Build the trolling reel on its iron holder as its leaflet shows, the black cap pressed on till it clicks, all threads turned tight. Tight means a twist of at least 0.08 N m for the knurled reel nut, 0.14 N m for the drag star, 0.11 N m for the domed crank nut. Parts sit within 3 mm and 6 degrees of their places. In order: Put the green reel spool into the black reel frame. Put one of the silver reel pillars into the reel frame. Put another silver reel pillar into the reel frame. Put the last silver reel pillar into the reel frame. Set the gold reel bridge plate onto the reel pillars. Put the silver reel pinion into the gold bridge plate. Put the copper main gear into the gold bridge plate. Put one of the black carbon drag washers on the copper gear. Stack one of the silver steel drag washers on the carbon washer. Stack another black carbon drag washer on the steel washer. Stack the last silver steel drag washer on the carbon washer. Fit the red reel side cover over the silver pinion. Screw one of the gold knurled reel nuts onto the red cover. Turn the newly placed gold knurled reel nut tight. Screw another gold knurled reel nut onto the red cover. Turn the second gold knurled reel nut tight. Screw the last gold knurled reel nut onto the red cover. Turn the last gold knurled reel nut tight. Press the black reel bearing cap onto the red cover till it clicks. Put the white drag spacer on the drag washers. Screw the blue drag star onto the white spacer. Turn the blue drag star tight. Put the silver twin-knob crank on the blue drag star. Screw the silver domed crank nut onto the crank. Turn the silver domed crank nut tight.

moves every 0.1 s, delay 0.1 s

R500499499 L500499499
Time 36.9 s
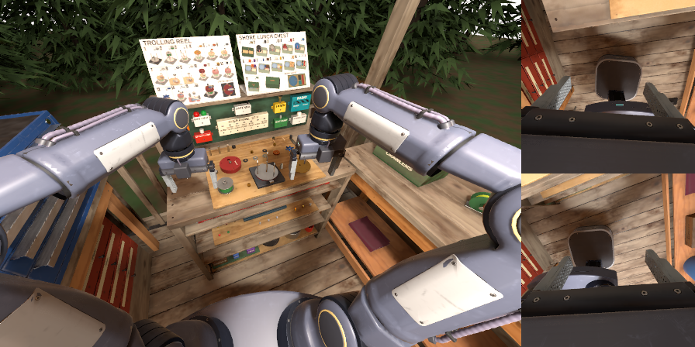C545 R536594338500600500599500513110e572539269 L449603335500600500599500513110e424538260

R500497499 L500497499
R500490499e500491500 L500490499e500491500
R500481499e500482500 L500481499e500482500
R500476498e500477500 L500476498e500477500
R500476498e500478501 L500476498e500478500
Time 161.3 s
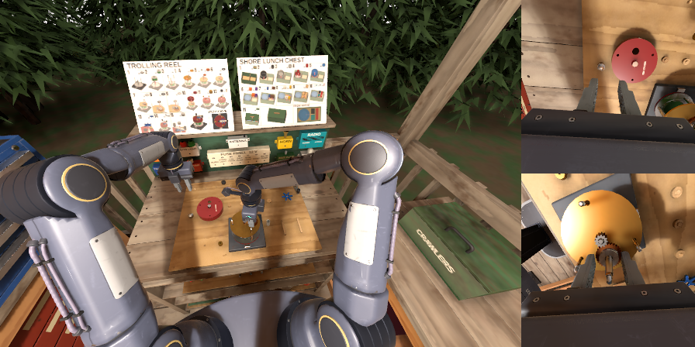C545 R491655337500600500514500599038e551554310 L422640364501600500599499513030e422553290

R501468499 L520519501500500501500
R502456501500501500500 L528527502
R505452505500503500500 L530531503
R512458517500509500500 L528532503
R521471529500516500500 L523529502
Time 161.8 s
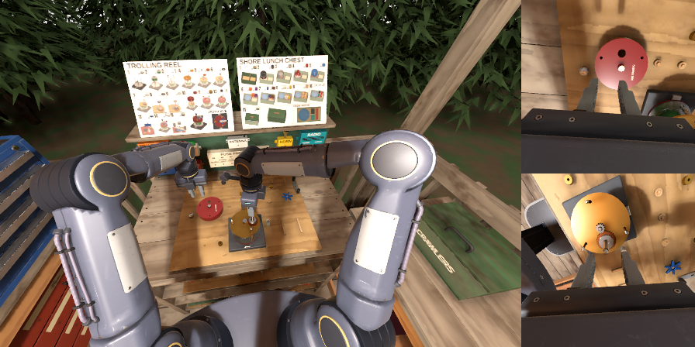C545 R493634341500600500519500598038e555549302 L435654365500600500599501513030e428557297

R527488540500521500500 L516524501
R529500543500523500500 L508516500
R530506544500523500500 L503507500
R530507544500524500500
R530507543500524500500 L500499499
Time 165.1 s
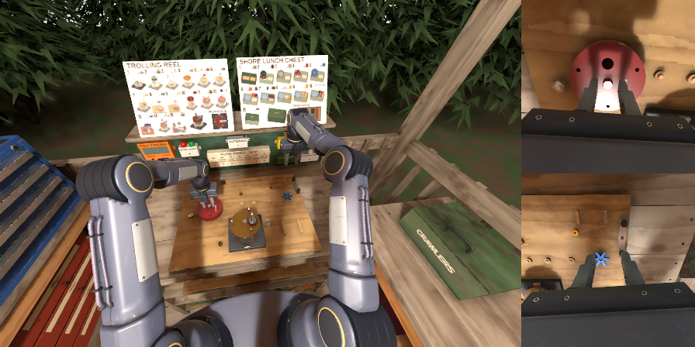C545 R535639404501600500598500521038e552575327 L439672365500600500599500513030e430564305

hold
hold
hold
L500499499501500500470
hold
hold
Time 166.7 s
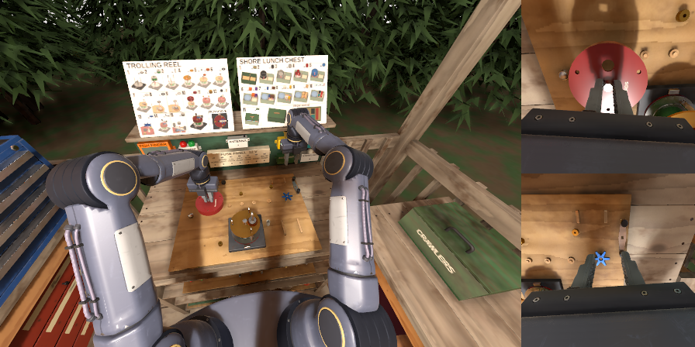C545 R535639404500600500598500521038e552575327 L445653361501600501599500489015e430553294

L536467476500538500500
L535469476500538500500
L537469475500539500500
L536469475500538500500
L535470476500538500500
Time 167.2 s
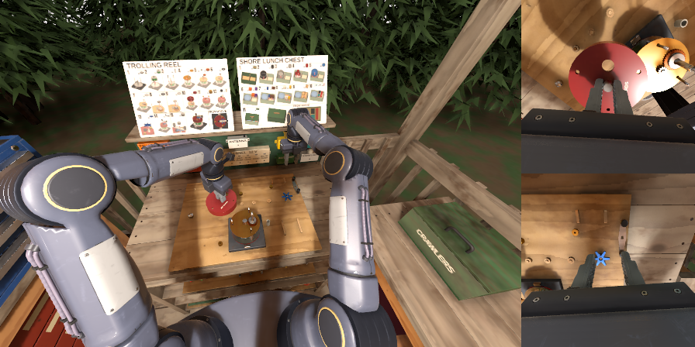C545 R535639404500600500598500521038e552575327 L464636349500600500569500427015e430546284

L536473475499539500500
L539478474499541500500
L532495478500534500500
L521519485500522500500
L509532493500511499500
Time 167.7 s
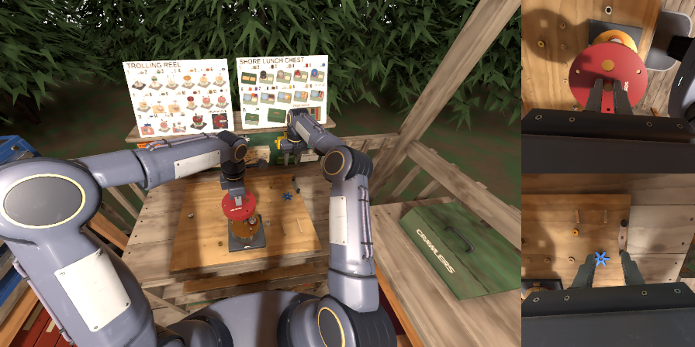C545 R535639404500600500598500521038e552575328 L482628337500600500510500400015e432545282

L502527497
L500516498
hold
hold
hold
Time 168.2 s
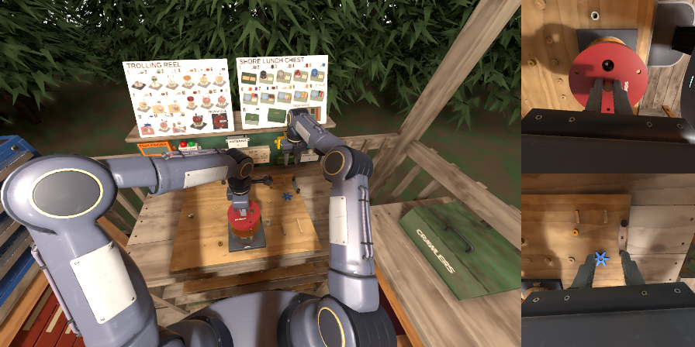C545 R535639404500600500598500521038e552575327 L483638336501600500504500400015e433547285

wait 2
L499500500500500501500
L499501500500501501500
L500502499
L500503499
L500503499
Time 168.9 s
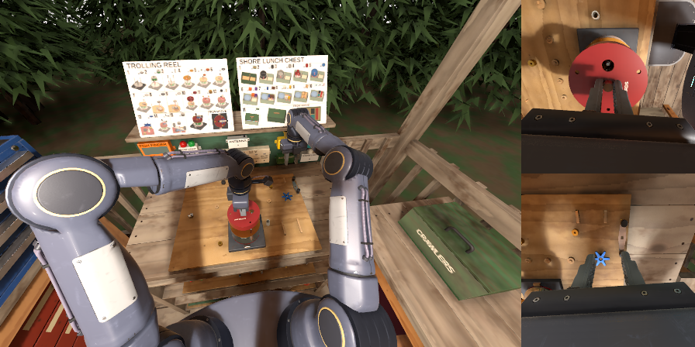C545 R535639404500600500598500521038e552575327 L483639337500600500503500400015e433547286

L499503499
L499504498
L499504499
L500504499
L500504499
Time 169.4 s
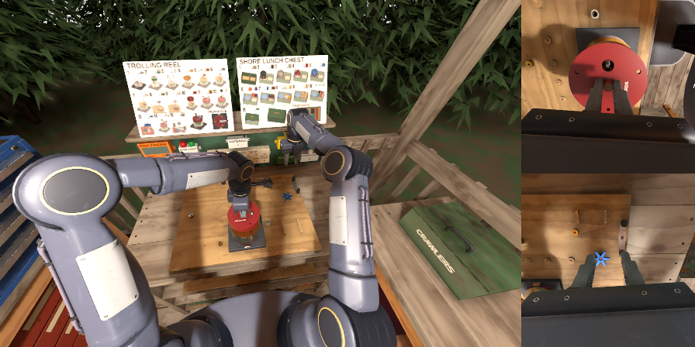C545 R535639404500600500598500521038e552575327 L483642337500600500503500400015e434548287

L500505499
L500505499
L500504498
L500504498
L499505499
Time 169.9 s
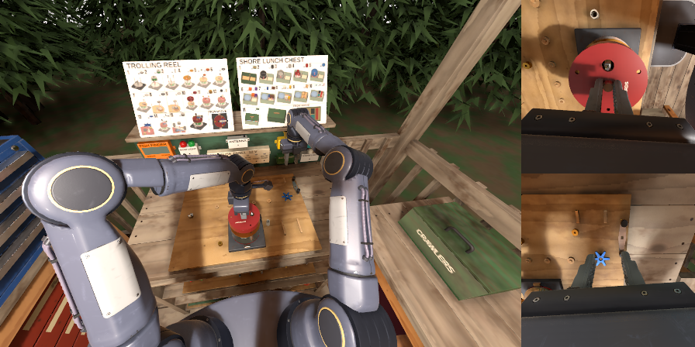C545 R535639404500600500598500521038e552575327 L483645336500600500503500400015e434548288

L499505499
L499505499
L500504499
L500504499
L500504499
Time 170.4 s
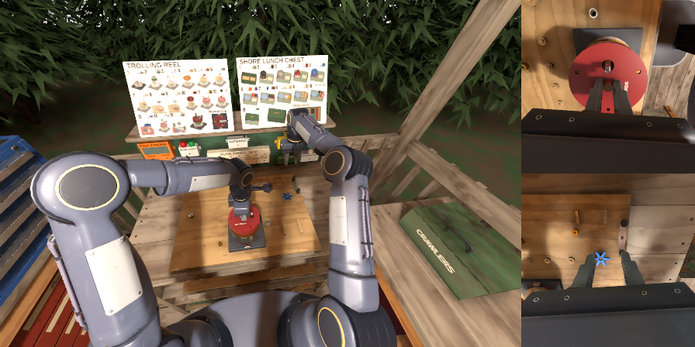C545 R535639404500600500598500521038e552575327 L483648336500600500503500400015e435549289

L499505499
L499505499
L500505499
L500504499
L500504499
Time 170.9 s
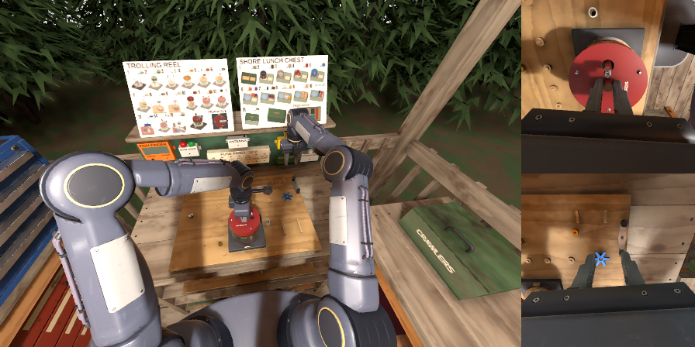C545 R535639404500600500598500521038e552575327 L483650337500600500503500400015e435550291

L499504499
L499503498
L500499499
hold
L499499499
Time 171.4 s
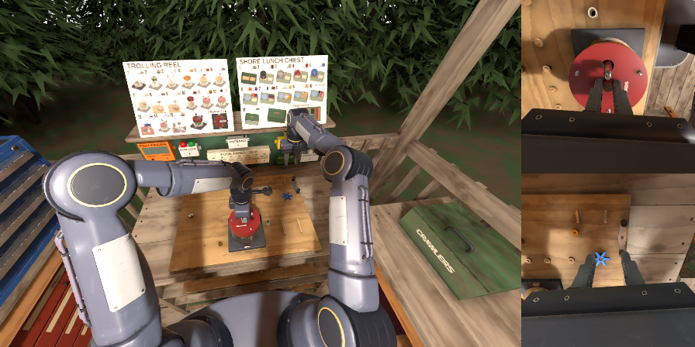C545 R535639404500600500598500521038e552575327 L483651337500600500503500400015e435550291

hold
hold
hold
L500499499500500500516
hold
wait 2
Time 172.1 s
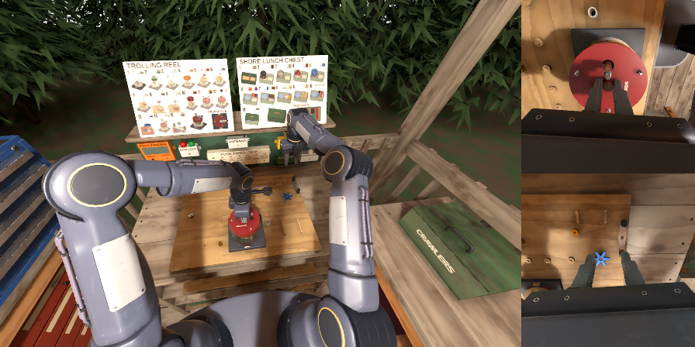C545 R535639404500600500598500521038e552575327 L483651337500600500503500400030e435550291

hold
hold
L498496498500499500500
L495484496501498499500
L488476493501495499500
L475481486501488498500
